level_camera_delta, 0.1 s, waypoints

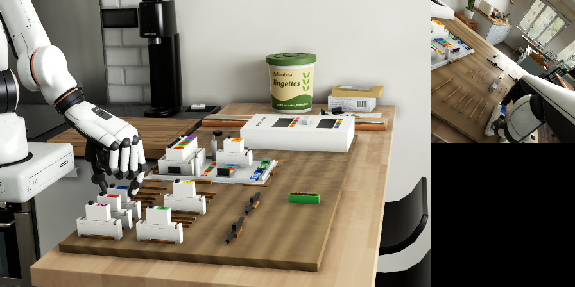R -221 461 1431, 1 100 1, 97 0 -25, 21, tips 21 36 176, 21 96 178, 9 62 96, -14 57 86, -30 57 77. Base. Camera 544, -1 25 97, 100 4 0

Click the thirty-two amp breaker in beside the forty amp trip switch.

R501488500500499500485t501522494i503479495m500501495r499501495l500501498 B500500500
